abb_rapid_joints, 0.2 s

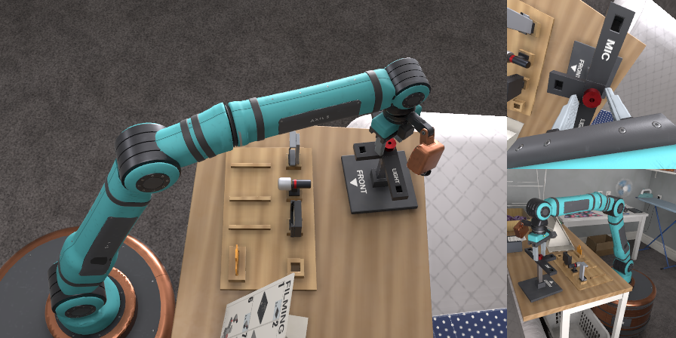R joints -9 23 66 0 90 68, 879 131 191, 1 0 -100, 86 51 1, 50. Camera 502 -669 1482, 4 51 -86, 99 -11 -2
MoveAbsJ [-9.2,23.1,66.3,-0.2,89.9,68.4], vmax, fine, tool0;
g_MoveTo 50.1;

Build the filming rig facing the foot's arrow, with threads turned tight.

MoveAbsJ [-9.3,22.9,63.6,-0.2,92.7,68.5], vmax, fine, tool0;
